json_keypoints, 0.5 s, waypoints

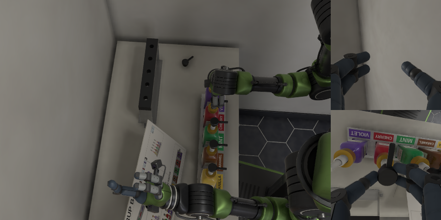R 333 -171 253, -4 7 -100, -42 90 8, 22, tips 0 -19 144, 12 20 146, -12 20 146. L 460 322 735, 45 12 88, 85 23 -47, 50, tips 0 34 146, 12 -33 147, -12 -33 147. Base. Camera 311 484 1548, 13 -39 -91, -96 -29 -1
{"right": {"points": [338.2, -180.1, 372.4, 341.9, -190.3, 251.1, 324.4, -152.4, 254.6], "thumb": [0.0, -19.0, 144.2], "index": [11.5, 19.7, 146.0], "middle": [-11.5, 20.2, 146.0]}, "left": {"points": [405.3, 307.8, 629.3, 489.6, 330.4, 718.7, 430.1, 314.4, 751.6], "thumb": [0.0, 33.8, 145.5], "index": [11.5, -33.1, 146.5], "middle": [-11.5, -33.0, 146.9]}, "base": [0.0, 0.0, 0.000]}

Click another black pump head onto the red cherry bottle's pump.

{"right": {"points": [338.0, -179.6, 375.8, 342.1, -190.7, 254.4, 323.8, -151.2, 258.0], "thumb": [0.0, -20.7, 144.4], "index": [11.5, 21.7, 146.5], "middle": [-11.5, 22.2, 146.5]}, "left": {"points": [405.7, 307.6, 629.5, 490.1, 330.3, 718.9, 430.1, 314.2, 752.0], "thumb": [0.0, 34.1, 145.6], "index": [11.5, -33.3, 146.7], "middle": [-11.5, -33.5, 146.9]}, "base": [0.1, 0.0, 0.000]}
